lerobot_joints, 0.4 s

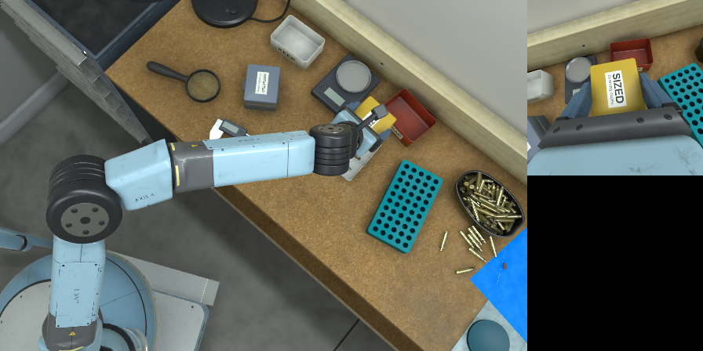R joints -91 42 -61 85 -104 -40 -56, 653 710 138, 37 64 -67, 87 -50 0, 83. Camera 513 283 1110, -6 24 -97, 96 27 1
{"j1.pos": -90.9, "j2.pos": 41.7, "j3.pos": -61.0, "j4.pos": 84.6, "j5.pos": -104.1, "j6.pos": -39.8, "j7.pos": -55.5, "grip.pos": 88}

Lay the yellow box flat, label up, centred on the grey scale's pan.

{"j1.pos": -92.0, "j2.pos": 46.2, "j3.pos": -59.9, "j4.pos": 76.8, "j5.pos": -105.9, "j6.pos": -40.3, "j7.pos": -49.0, "grip.pos": 82}
